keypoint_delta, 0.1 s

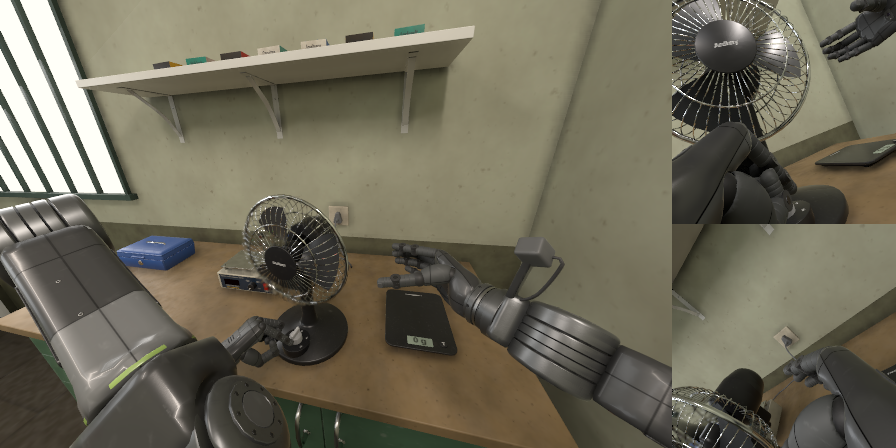R 93 221 349, -90 11 42, 42 -2 91, 96, tips 15 -11 123, 21 104 125, 4 104 125, -13 105 121, -28 103 103. L -128 432 372, 74 57 35, -35 78 -52, 0, tips 21 -44 81, 17 -48 124, 7 -43 74, -10 -40 66, -23 -39 60. Camera 507, -2 37 93, 100 4 0

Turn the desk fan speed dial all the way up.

R500500500t500499500i501500500m500500500r500500500l500500500 L503502503t500500500i500500500m500500500r500500500l500500500
